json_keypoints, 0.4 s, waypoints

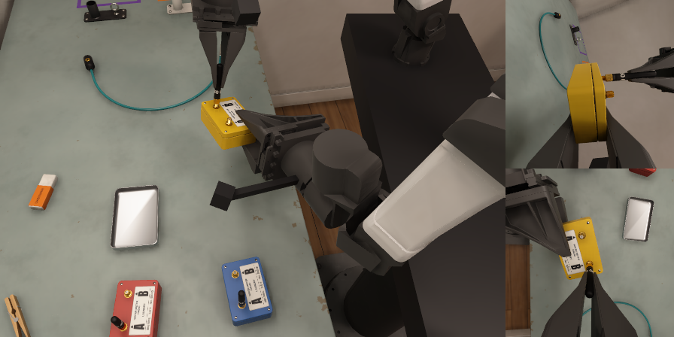R 415 -98 189, 13 25 -96, 98 11 16, 7. L 386 -70 128, 43 -89 -14, -13 -21 97, 27. Camera 381 296 559, -2 -56 -83, -100 2 1
{"right": {"points": [400.3, -128.0, 304.0, 402.1, -100.0, 186.6, 428.9, -97.0, 190.9]}, "left": {"points": [333.8, 36.4, 144.7, 382.8, -75.5, 151.2, 388.9, -65.4, 105.2]}}

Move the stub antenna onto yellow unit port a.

{"right": {"points": [402.9, -125.1, 304.0, 411.0, -104.5, 185.6, 422.7, -89.1, 190.8]}, "left": {"points": [335.5, 37.7, 145.0, 385.3, -73.1, 146.1, 390.0, -65.0, 109.7]}}
